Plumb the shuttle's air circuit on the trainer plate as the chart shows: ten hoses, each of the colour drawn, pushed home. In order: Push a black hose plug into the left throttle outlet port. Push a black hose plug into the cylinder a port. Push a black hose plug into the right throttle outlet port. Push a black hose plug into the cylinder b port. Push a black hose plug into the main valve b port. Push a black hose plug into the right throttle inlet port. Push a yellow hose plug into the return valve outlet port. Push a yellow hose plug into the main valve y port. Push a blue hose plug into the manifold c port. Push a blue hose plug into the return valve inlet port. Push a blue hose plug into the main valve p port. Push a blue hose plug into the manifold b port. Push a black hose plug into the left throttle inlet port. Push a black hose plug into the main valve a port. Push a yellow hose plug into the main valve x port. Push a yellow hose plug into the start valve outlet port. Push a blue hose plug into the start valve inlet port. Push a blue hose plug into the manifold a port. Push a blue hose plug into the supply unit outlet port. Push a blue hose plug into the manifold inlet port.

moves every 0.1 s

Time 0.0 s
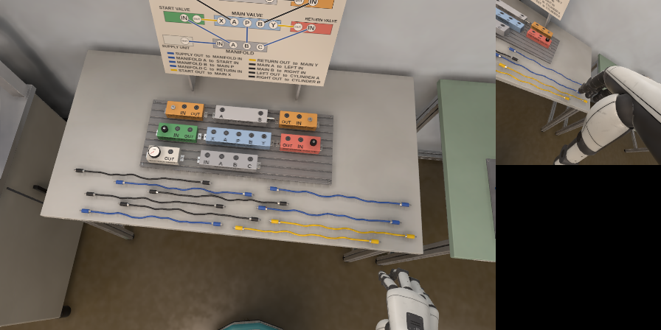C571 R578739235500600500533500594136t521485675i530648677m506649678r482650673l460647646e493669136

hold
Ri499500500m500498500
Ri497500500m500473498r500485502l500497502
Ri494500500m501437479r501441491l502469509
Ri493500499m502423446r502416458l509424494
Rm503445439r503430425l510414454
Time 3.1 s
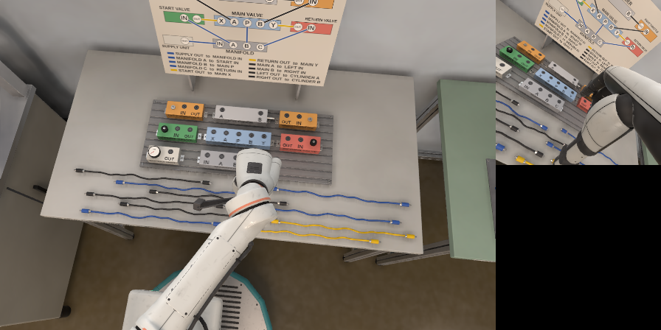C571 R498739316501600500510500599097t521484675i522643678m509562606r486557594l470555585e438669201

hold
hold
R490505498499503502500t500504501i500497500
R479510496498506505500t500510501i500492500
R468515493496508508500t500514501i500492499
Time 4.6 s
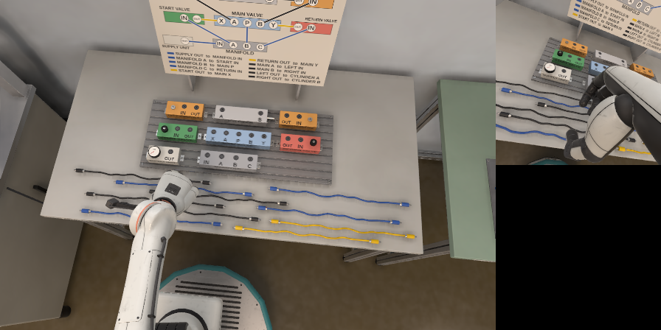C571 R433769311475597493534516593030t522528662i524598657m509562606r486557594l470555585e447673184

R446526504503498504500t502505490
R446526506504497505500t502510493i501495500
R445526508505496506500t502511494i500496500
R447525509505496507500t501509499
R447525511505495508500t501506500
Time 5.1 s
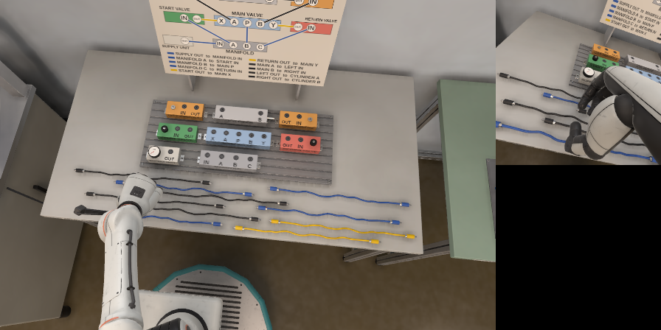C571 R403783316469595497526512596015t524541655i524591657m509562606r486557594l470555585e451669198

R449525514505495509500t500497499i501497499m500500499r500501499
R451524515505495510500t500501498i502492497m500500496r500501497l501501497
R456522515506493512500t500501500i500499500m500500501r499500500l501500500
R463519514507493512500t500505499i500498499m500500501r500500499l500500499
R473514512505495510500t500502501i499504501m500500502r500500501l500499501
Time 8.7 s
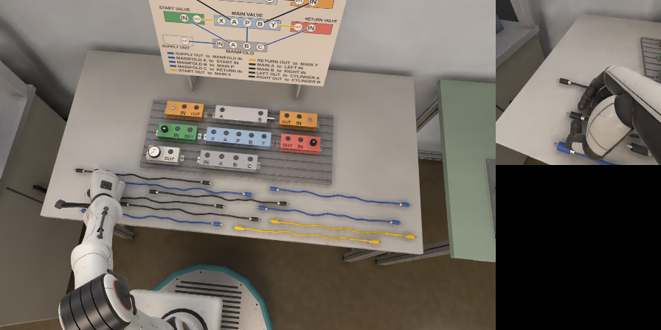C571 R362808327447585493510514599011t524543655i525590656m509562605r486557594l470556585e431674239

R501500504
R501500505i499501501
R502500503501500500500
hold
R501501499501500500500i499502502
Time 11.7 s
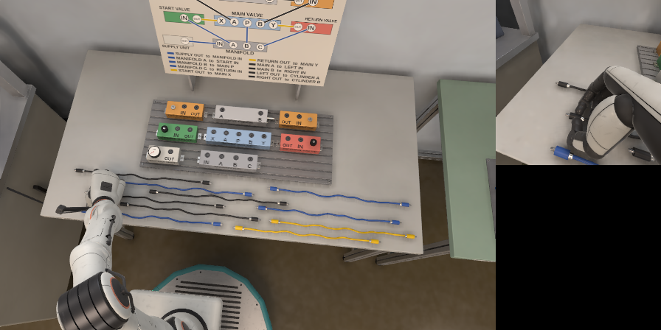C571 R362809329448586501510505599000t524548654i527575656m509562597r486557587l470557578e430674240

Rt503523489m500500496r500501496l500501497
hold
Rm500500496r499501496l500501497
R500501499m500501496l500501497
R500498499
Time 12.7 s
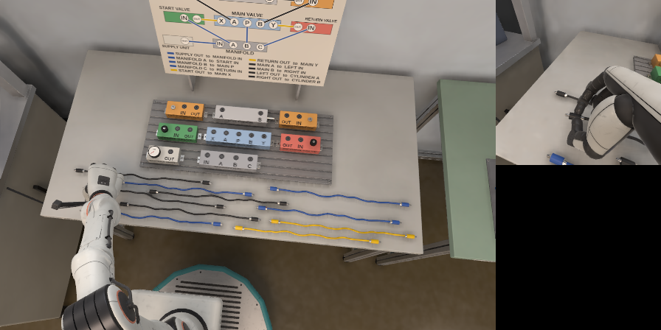C571 R365798332452588501507503600000t524548654i528575656m509564588r486560579l469559572e434671233

R529466529501495485500t502515493i501486491
R534468533502494481500t503517492i503484490m500500501
R537472534503493478500t503521490i503481488
R539476536504494476500t504523488i501479485
R540479538504495475500i504479486
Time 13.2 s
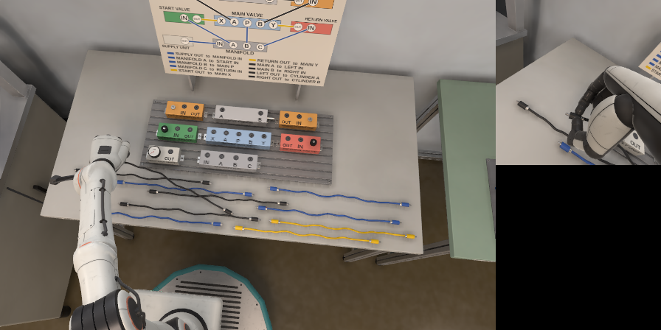C571 R385783349485599501497499600000t524549654i526576656m509564589r485561579l469560572e437671233

R540484538503496474500
R541488539502497473500
R541492539502498473500
R541496538502500473500
R542500539501501473500
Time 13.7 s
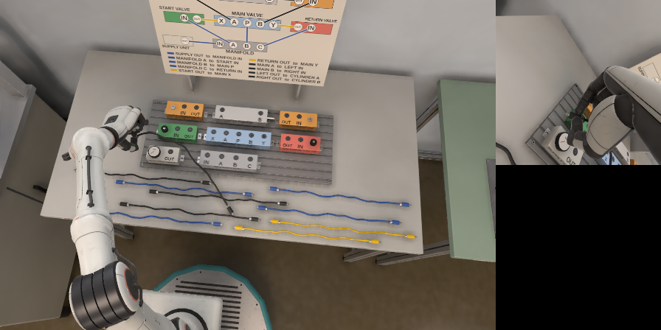C571 R409777370532595503492500600000t525549654i527576657m509564589r485561579l469560572e432676246

R542503540501502473500
R543507540501503474500
R542509538500504475500
R543512539500505475500
R542514538501506476500
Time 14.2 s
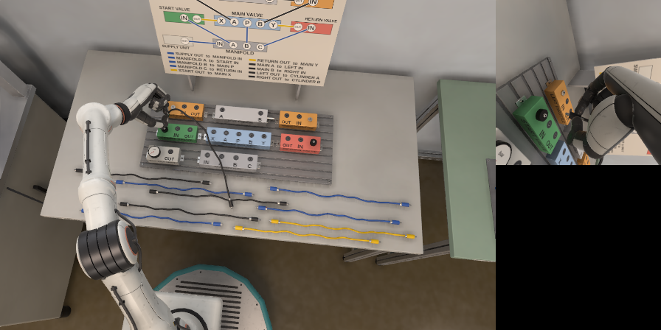C571 R435780391570571497500505600000t525549654i527576657m509564589r485561579l469560572e426692269

R539514534502506480500
R534513529503505483500
R527510522503503486500
R520509516502502490500
R510504508
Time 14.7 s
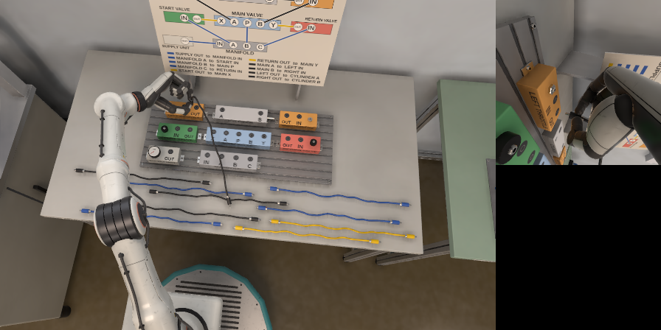C571 R452785405586550490511501599000t525549654i527576657m509564589r485561579l469560572e424712285

R504502502501500498500
hold
Rt503519491i504482488m500500499
Rt502515494i503486491m500501498r500501498l500501499
Rt502510496i502490494
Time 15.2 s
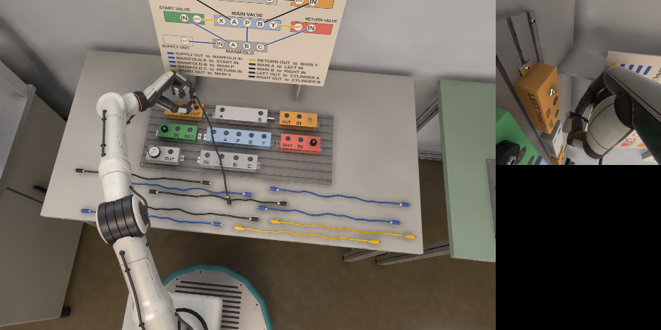C571 R453785406587549490511500599000t525549654i526576656m509564588r485561579l469560571e424713286

Rr500501499
R500500498m500499501r500500501l501499501
hold
hold
hold
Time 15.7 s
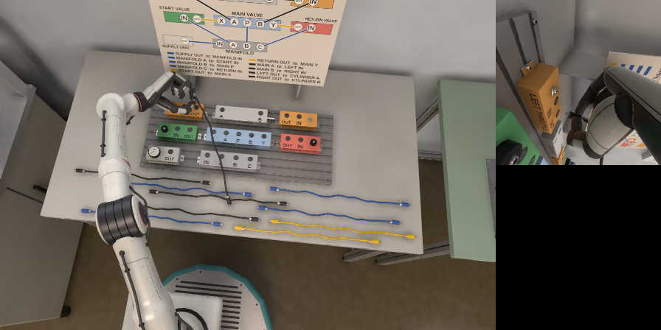C571 R453786406587549490511500599000t525549655i526576657m509564588r486562579l468560572e424713286

R501493499
R501488499
R500484498t501511495i502489493m500500501
R499485496t501510496i502490494
R495488491500500503500
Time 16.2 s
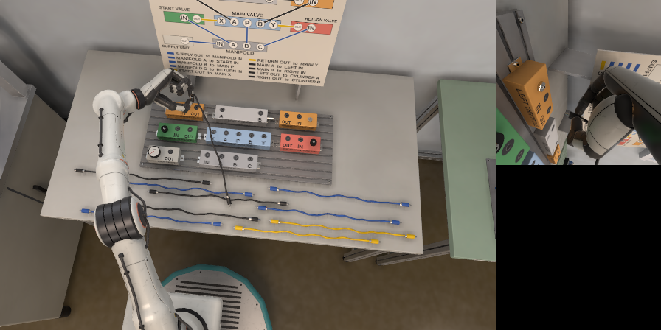C571 R452780405586549491511500599000t525549655i526576657m509564589r486562579l468560572e424710284

R490490484501499506500
R484494474503499510500t501511495i502489493
R478496466504499513500
R472498459506499517500t501513494i503487492
R467499455507500521500t502516493i504485490
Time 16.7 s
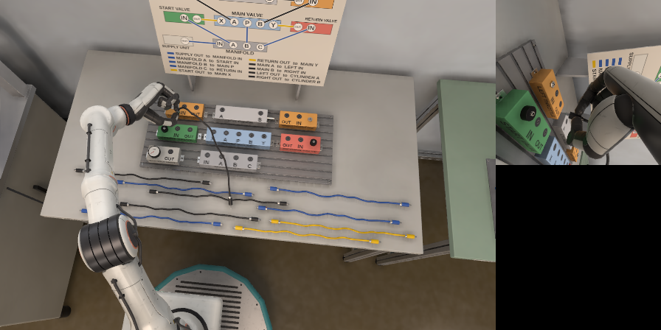C571 R439779389573569499508493599000t525549654i528576657m509564589r486562579l468560572e425693270

R464500454508501524500t502518492i503483489
R464502456508502526500t503520490i504481487
R464504460507504526500t503522489i505479486
R464505465506504526500
R463508470506504526500i505479485
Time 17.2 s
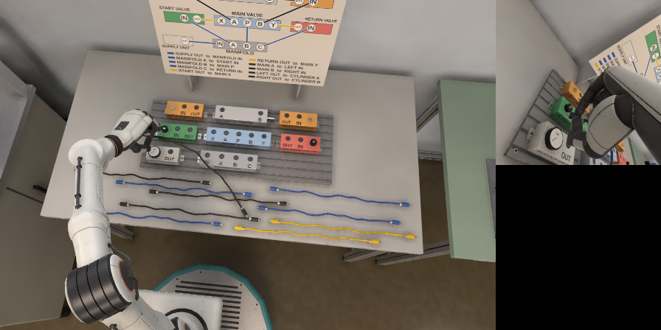C571 R416782369535593510518483597000t525549654i526575657m509564589r486562579l468560572e430677248

R464510474505505527500
R463513480504505527500
R463514486503505527500
R461518493502505527500
R462521500501505527500
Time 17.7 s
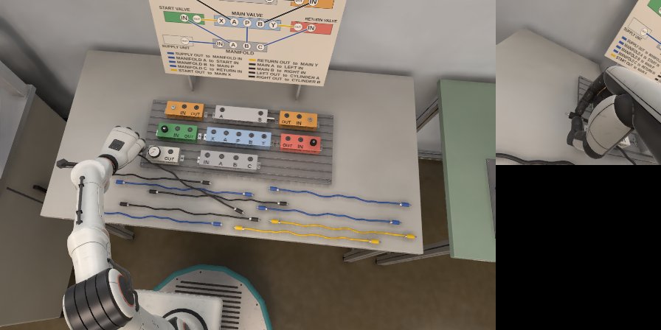C571 R392791362488598517534488593000t525549654i526575656m509564589r486562579l468560572e432674241

R466522506499505524500
R471520510499504520500
R480517510499503514500
R489515506499501508500
R496513503500500504500
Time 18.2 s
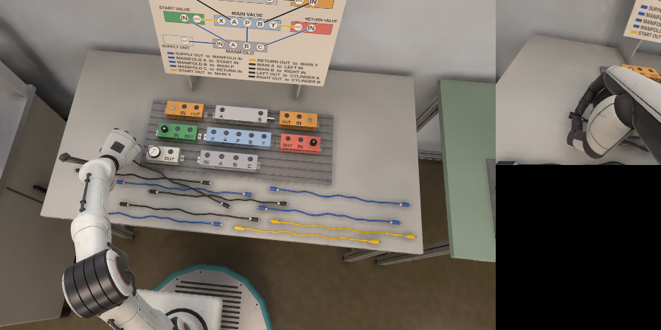C571 R379801366464592516541500591000t525549654i526576656m509564589r486562579l468560572e428679250

R500513501
R501512500t502520490i504480486
R501509500t502516493i504484490m500501499r500501499
R501504500t501512495i502488492m500501498r500501498l500501499
Rt501509496i502490494r500501499
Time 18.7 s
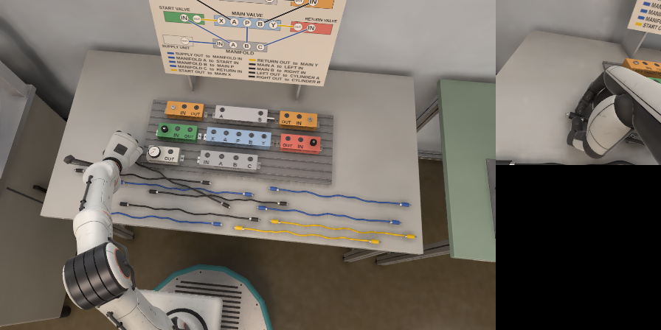C571 R379807366463592517541500591000t525549654i526576656m509565587r486562578l468560571e426681254

Rm500499500r499500500l501500500
hold
Rt501507497i502492495m500500501l501499501
Rt500503499i500497498m500501500r501500500l500501500
Rt500499500i500501500m500501499r501500499
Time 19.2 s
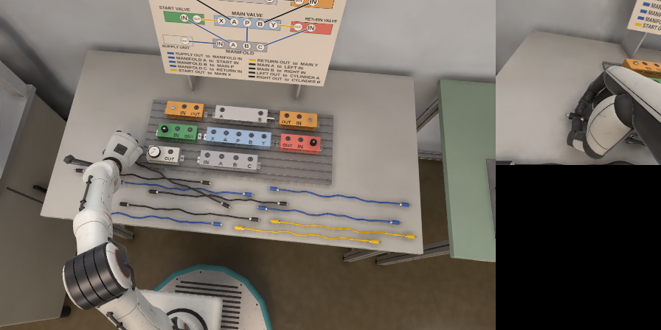C571 R379807366463592517541500591001t524548655i526576657m509565588r485562579l468560571e426681254

Rt500499500i500501500
Rt500498500i500502500
Rt500498500i500502500
Rt500495500i499508500m500498505r500499502l501498503
Rt500497500i499509500m500499508r500498505l500498504
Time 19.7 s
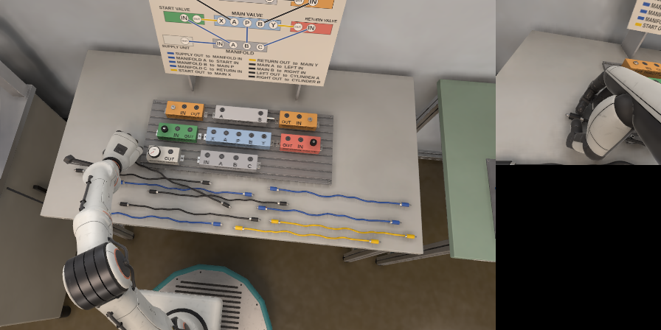C571 R379807366463592517541500591008t524544655i526582657m509564590r486561579l468560573e426681254

Rt500499500m500498513r500497510l501497505
Rt500503500m500498511r499498506l501498506
R501498499m499499509r500496506
R501492499t500502500m499499504r500497505l502497505
R501485499m500500503l501498504
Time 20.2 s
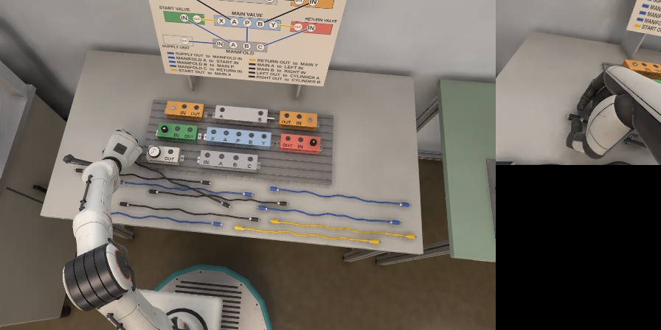C571 R379804366463591517541500591007t524546655i525587657m509561604r486556590l470555581e427680253

R503481498r500500503l501499504
R507482496500500501500r500501502
R516486492498500502500l500500502
R524491489497500503500r500501501l500500501
R524495489498500504500
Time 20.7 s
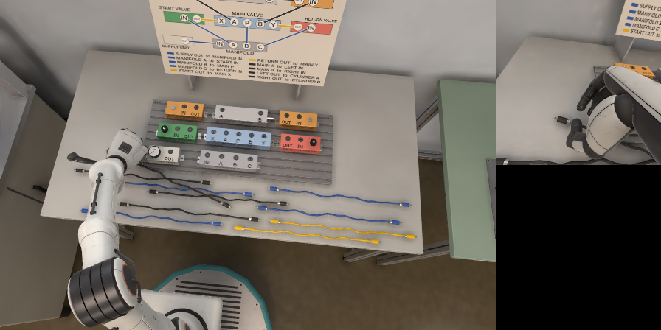C571 R386797363460591515541503591007t524546655i525587657m509561605r486557593l470555584e432676247

R519496491499500503500
R510498495
hold
hold
hold
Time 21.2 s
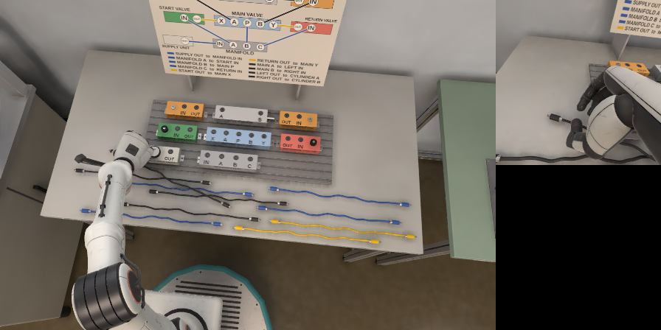C571 R390797361459590514541504591007t524546655i525587657m509561605r486557593l470555584e434675244

R495502502500499501500
R488506505501498502500
R482509507501496503500
R479510508501495503500
R483509507501497502500
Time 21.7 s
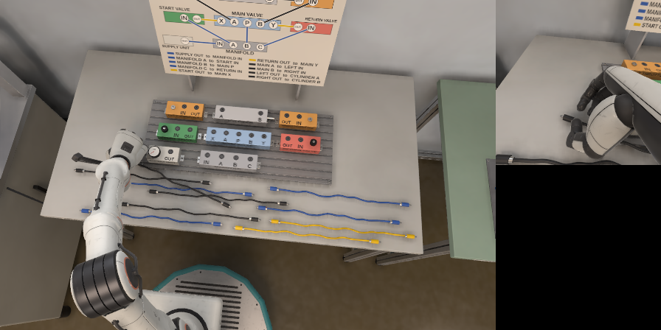C571 R381802365455588512535505593007t524546655i525587657m509561605r486557593l470555584e432678250

R489509504501499502500
R495508502
R499509500
R500508500
R500508499
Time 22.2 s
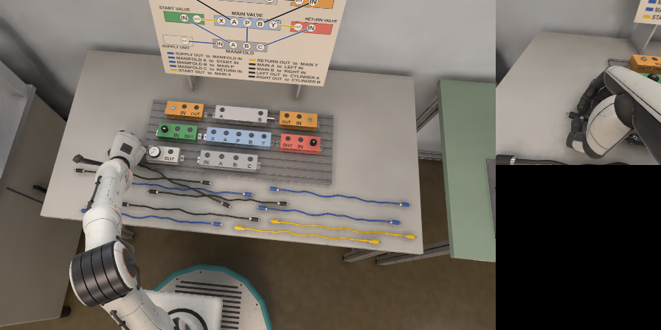C571 R379807366454588512535505594007t524546655i525587657m509561605r486557593l470555584e429681255

R500506499
R500503499
hold
Ri499501501
hold
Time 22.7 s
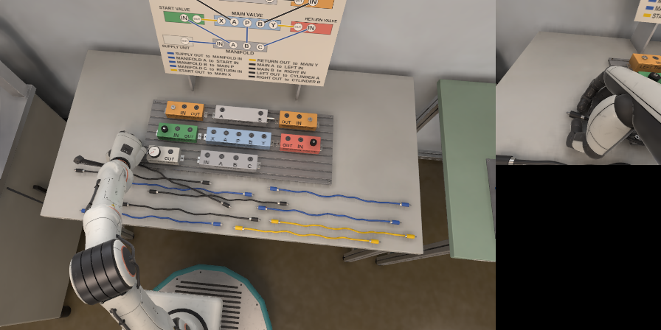C571 R379808366453587514535504594006t524546655i525586656m509561605r486557593l470555584e429681256

Rt500503500i500499501
Rt500505500i500496501
hold
Rt500504500i500496501
Rt500499500i500499501
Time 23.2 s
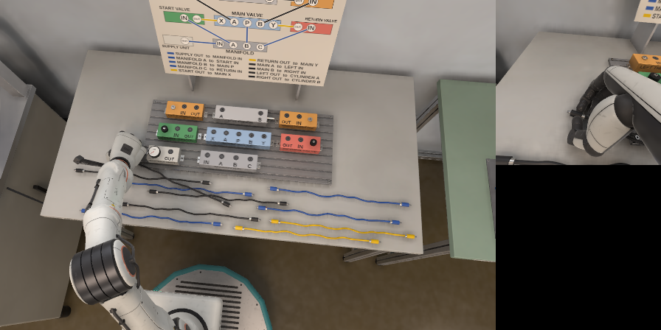C571 R379808366453587514535504594000t524551655i526583656m509561605r486557593l470555584e429681256

Rt501506496i501493497m500500498r499501499l500500499
Rt502515492i503486492m500500496r500500496l501501496
Rt503522488i504480488m500500495r500500496
R501501498t503521489i504480489m500500495r500500496l501501496
Rm500500495r500500496l501501496
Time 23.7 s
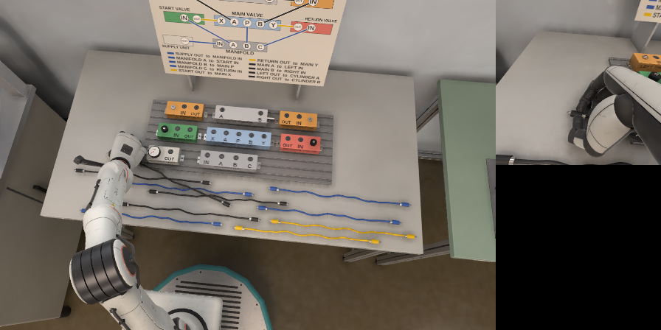C571 R379808366453587513535504594000t524553653i526580655m509561599r486557589l470556580e429681256

Rm500500496r500500496
R501501498m500500496r500501496l500501497
Rm500500496r500501496l500501497
Rm500500496r500501496l500501497
R501499498m500501496r499501497l500501497
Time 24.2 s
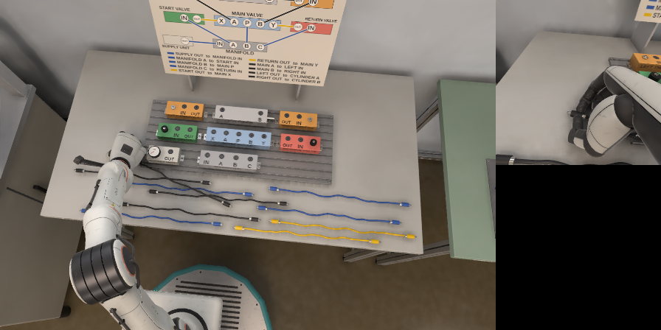C571 R379808366453587513535504594000t524553653i526580655m509562592r486558582l470558574e429681256

R501497498
R501493499m500502498r499502498l500501498
R501489500t502517492i503484492m500502498r500502498l500501498
R501486499t502513494i502488494m500501497r500502497l500501498
R501484499500499499500t502508496i502492496m500501497r500502498
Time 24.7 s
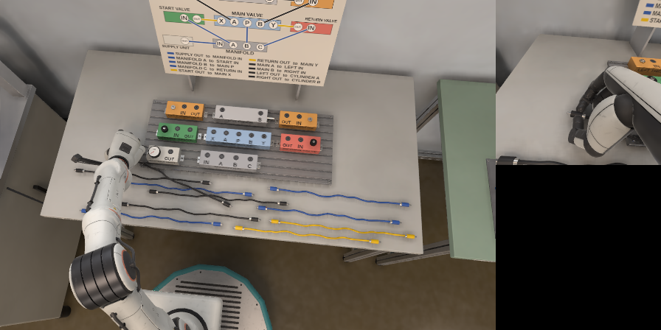C571 R379804366453587513535504594000t524553654i526580655m510564588r486560579l469560571e430680253

R502479501502499497500t502508496m500500499
R504472503504499495500t502510495i502491495m500500501
R510462507507499488500t501509496i501491496l500500501
R516452513510498480500t501510495i501491495r499500500
R522454516510497475500t502512494i502489494
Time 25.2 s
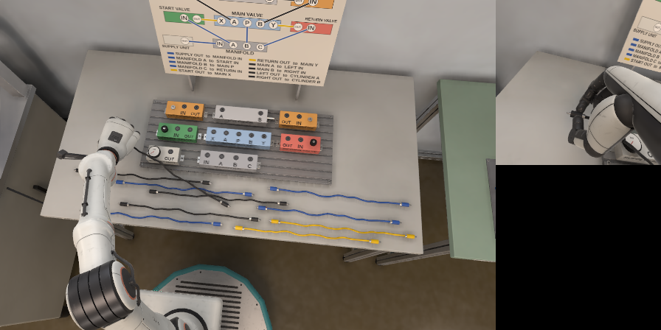C571 R385785371473594523531486594000t524552654i526580656m509564588r485561579l468560572e432676245

R527462519508498474500t503515493i503487493r500500501
R531471521505498473500t503517492i503485492
R534479522502499472500t503519491i503483490
R537486523500499472500t503521489i503480488m500500501
R539492523498499472500
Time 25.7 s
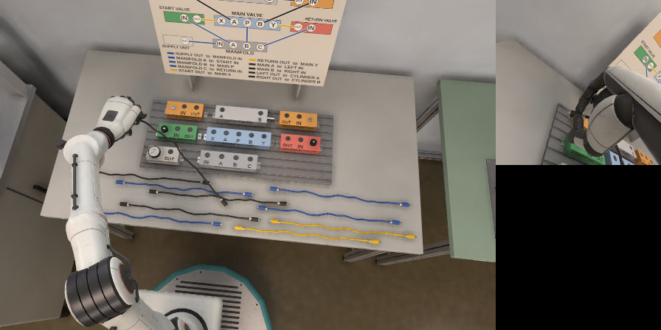C571 R405773383521594527516470594000t524553654i527580655m509564589r486561579l468560572e430677247

R541499523496499472500t503522489i503479488
R542503524495499472500
R544508524494500473500
R545511523492500474500
R546515524491499474500
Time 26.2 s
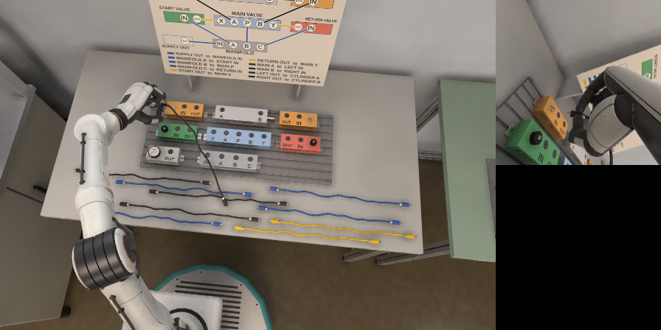C571 R431776395563576514502481598000t524553654i527580656m509564589r486561579l468560572e427686262

R547518524490499474500
R544519521490500477500
R539518519491500480500
R531514514494500484500
R523511510496500489500
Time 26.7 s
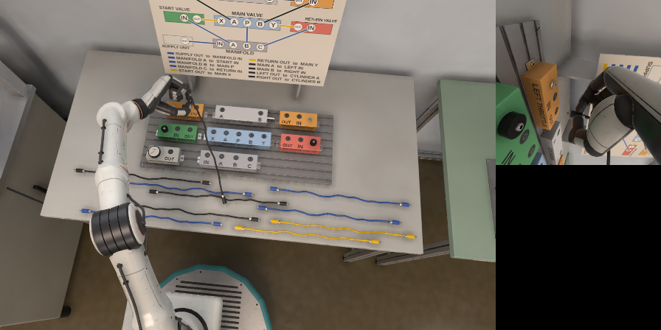C571 R451783403585553502499498600000t524553654i527580656m509564589r486561579l468560572e426701278

R513505505498499494500
Rt504520489i503480489
Rt504518490i503482490m500500499r499501499
Rt503514493i501486493m500501498r499501498l501500499
R501499500t502509495i500490495
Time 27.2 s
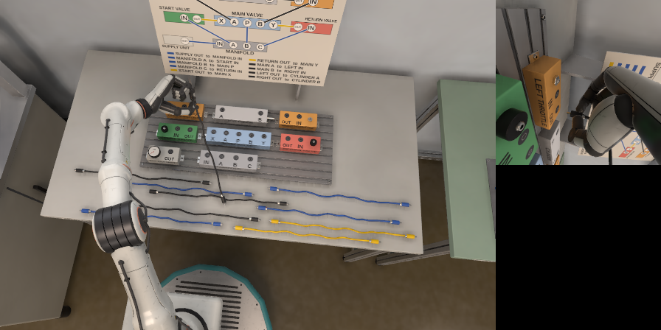C571 R454785405587549502498500600000t524553654i526580656m509565588r485562578l468560571e426704280

Rr500500499
Rt502510495m500499501
hold
hold
hold
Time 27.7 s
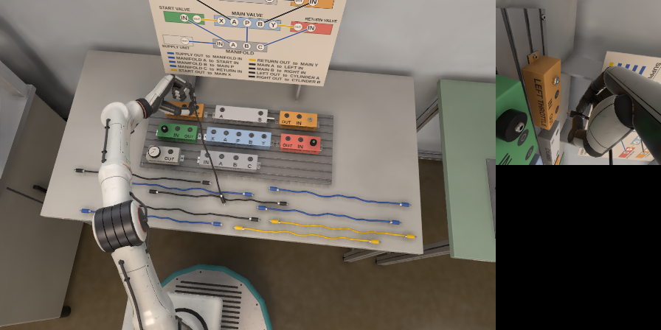C571 R454785405587549502498500600000t525552654i526580656m509564588r486561578l468560571e426704281

hold
hold
R502504499501500502500
R503509499503500504500
R503509499
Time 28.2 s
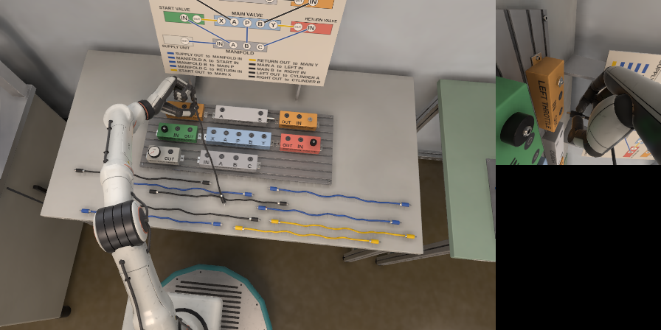C571 R454788405586551503498497600000t525552654i526580656m509564588r486561578l468560571e427704281

R501506499501500502500t502512495i502489495r500500501l501499501
R500506499t502511495i502490495
R501506499
R501505499
R501505498
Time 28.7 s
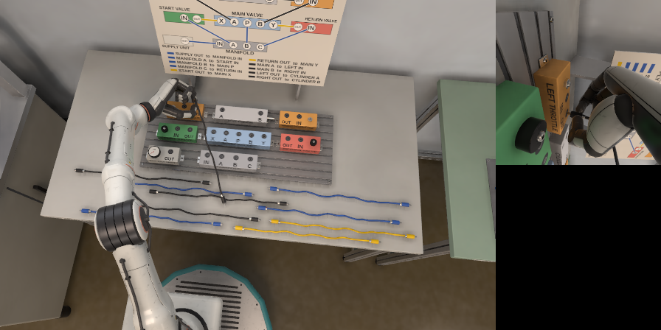C571 R454790405585552503498497600000t525552654i526580656m509564588r486561579l469559572e427705281

R501506498i502489494
R501508497t502514494i502487493
R501509496t503516493i503485492
R501511496t504518491i504483490
R502512496t504520490i504481489
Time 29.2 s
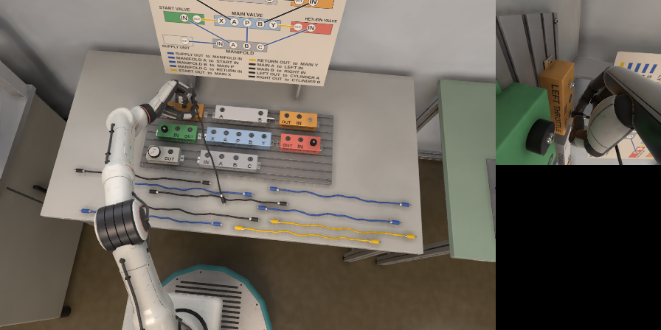C571 R454792405585552504498496600000t522554653i529581657m509564588r486561579l469559572e427705282

R502513496t505521489i503478487
Ri502477486
Rt508521490
Ri504478486
hold
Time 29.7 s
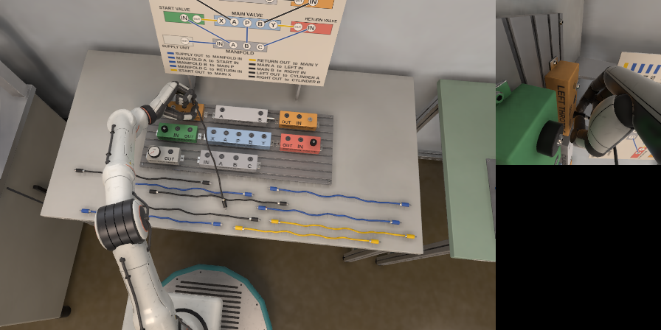C571 R454794405585553504498496600000t521554653i526581657m509564588r486561579l469559572e427706282

hold
hold
hold
R502503498
R502500498500500500500
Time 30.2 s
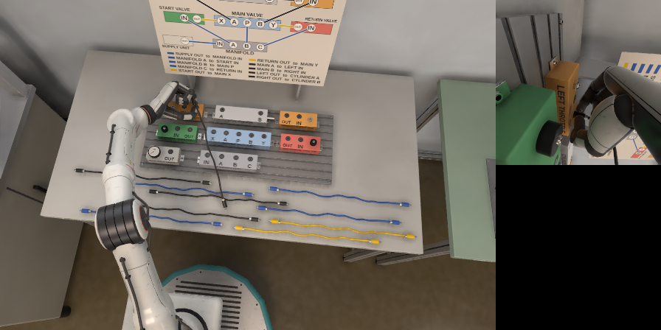C571 R454794405585553504498496600000t521554653i526581657m509564588r486561579l469559572e427706282

R501498499
R501497499
hold
Rt507517491i504481488r500501499l500501500
Rt506513494i503485491m500501498r500501498l500501499
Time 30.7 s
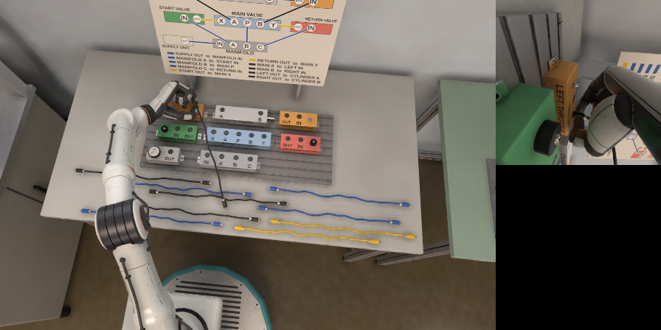C571 R454794405585553504498497600000t523554654i526581657m509564588r486562579l468560572e427705282

Rt506509497i502489494
R500498499501500500500t504506498i501492496m500500499r500500499
Rt501502499i501497499m500499501r500500501l500500501
R501499499t499500499i501501500m500499502
Rt498499499i500502500
Rt499499500i500502500
